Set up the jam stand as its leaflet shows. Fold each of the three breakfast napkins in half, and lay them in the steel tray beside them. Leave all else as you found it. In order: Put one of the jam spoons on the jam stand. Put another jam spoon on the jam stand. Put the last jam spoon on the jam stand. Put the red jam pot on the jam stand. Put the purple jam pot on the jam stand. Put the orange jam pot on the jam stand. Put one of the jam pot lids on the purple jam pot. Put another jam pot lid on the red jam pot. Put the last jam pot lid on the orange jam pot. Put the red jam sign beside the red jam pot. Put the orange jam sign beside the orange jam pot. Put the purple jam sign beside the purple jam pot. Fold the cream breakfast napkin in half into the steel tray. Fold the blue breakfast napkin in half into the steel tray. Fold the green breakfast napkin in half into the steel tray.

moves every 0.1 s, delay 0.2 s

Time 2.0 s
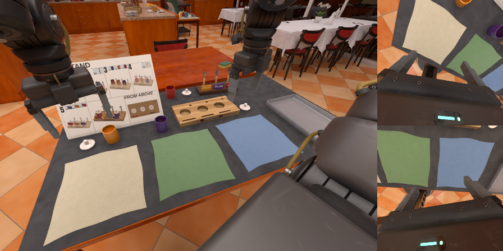C541 R541563366500600500579500562110e589482324 L432563326500600500578500562110e430479255 E463541

hold
R500498500 L500498500
R500492500e500492500 L500492500e500492500
R500484500e500484500 L500484500e500484500
R500478499e500479499 L500478499e500479500
R500474499e499477498 L500475499e501478499
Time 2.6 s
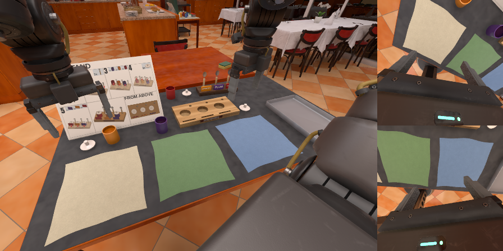C541 R541562366500600500579500562110e588483324 L432563326500600500578500562110e431480255 E463541

R500475500e499477498 L500475500e501478499
R500479500e500479500 L500479500e500479500
R500480500e500480501 L500480500e500479500
R500479500e500480500 L500479500e500479500
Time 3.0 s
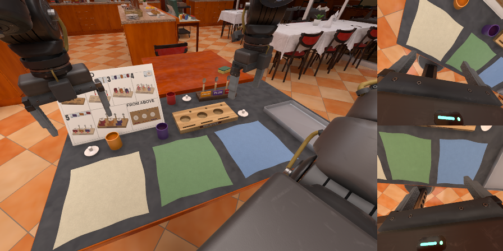C541 R541561366500600500579500562110e588482324 L432561326500600500578500562110e431480255 E463541

R500480500e500480500 L500480499e500480500
R500481499e500481500 L500481499e500480500
R499481499e500481501 L500481500e500480500
R499485500e501482503 L500485500e499482502
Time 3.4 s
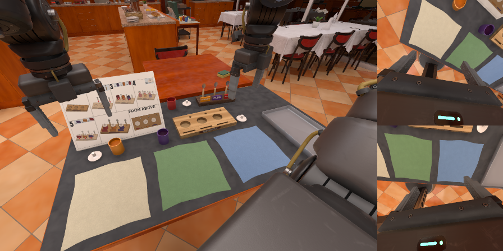C541 R541561366500600500579500562110e588482324 L432561326500600500578500562110e431480255 E463541

R500492500e501488503 L500492500e498488502
hold
hold
R500499500
